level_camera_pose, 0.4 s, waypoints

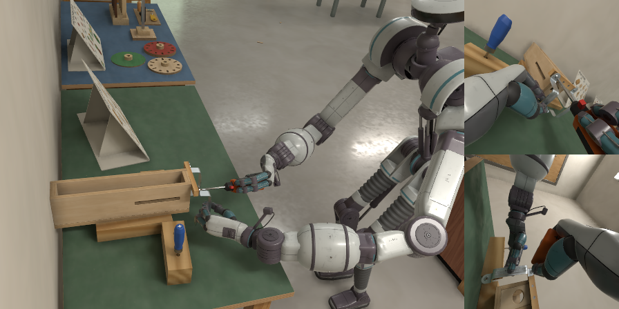R 137 919 1065, -90 16 -40, 28 -51 -82, 36, tips 26 30 154, 30 87 155, 5 86 154. L 53 989 1024, -33 25 91, 94 5 33, 2, tips 22 -46 153, 29 -69 155, 6 -69 154. Base. Camera 1888, 8 60 80, 99 -13 0
R534730516410516460528449418036t500500500i500500500m500500500 L513747506467525591594505533002t500500500i500500500m500500500 B500500500

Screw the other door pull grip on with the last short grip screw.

R533730516410517460527449418020t502528492i499482495m501494499 L513748506467525591594505533000t500477491i500516494m501507497
